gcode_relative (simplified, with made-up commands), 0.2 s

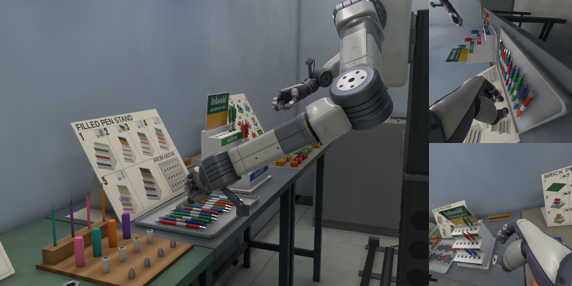R 389 -250 1072, 5 82 -57, 99 -11 -8, 30, tips 15 24 124, 24 69 126, 7 69 125, -10 40 66, -22 39 60. L 449 452 880, 79 1 -62, -7 100 -7, 7, tips 15 -31 125, 15 -62 126, 6 -44 74, -10 -40 66, -21 -39 59. Base. Camera -65 1373 1221, 41 -89 -17, -91 -42 -1

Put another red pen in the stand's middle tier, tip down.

T1 G91 G1 X0.0 Y0.0 Z0.0 A0.0 B0.0 C0.0 S31.0
T2 G91 G1 X2.2 Y10.3 Z-7.4 A2.2 B-1.7 C-2.4 S6.9
